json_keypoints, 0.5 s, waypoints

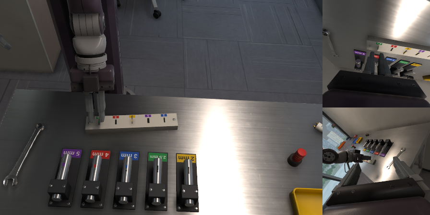R 358 -84 985, 53 76 -39, 65 -65 -38, 94. L 402 145 857, 50 5 -86, -10 100 0, 14. Camera 803 285 1443, -60 3 -80, -2 100 5
{"right": {"points": [294.3, -174.9, 1031.1, 320.4, -47.0, 1006.4, 394.9, -121.4, 962.7]}, "left": {"points": [341.1, 139.1, 960.2, 400.0, 162.2, 856.8, 403.3, 128.5, 856.7]}}

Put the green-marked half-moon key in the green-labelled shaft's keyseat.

{"right": {"points": [294.3, -174.6, 1031.1, 320.4, -46.7, 1006.4, 394.9, -121.1, 962.7]}, "left": {"points": [339.8, 140.1, 941.7, 398.3, 163.4, 838.2, 401.8, 129.8, 838.1]}}
